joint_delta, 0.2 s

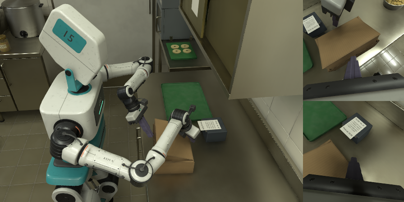R joints 74 17 -69 83 -115 76 16, 588 23 948, 34 34 -88, 71 -70 0, 0. L joints 88 26 -85 136 -117 93 88, 370 29 972, 45 -17 -88, -35 -94 0, 0. Torso joints 361. Base. Camera 399 -917 1916, -2 79 -61, 100 2 0

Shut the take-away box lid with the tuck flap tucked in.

R516527516547547520459500 L543523539521569516478534 T499 B500500500
